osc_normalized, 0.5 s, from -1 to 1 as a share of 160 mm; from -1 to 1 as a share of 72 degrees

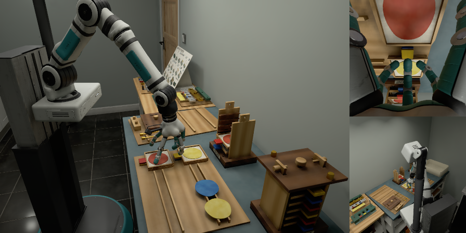R 588 -163 58, 16 4 -99, 60 79 13, 92, tips 0 -124 124, 111 -36 130, 17 23 147, 6 -8 130, -28 -9 147. Base. Camera 619 -1053 647, -4 90 -44, 100 4 -1

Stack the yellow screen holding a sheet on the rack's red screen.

[0.005, 0.000, -0.055, -0.002, 0.000, 0.002, -0.15, 0.000, 0.000, 0.000, 0.000, 0.000, 0.000, 0.000, 0.000, 0.000, 0.000, 0.000, 0.000, 0.000, 0.000, 0.000, 0.000, 0.000, 0.000]
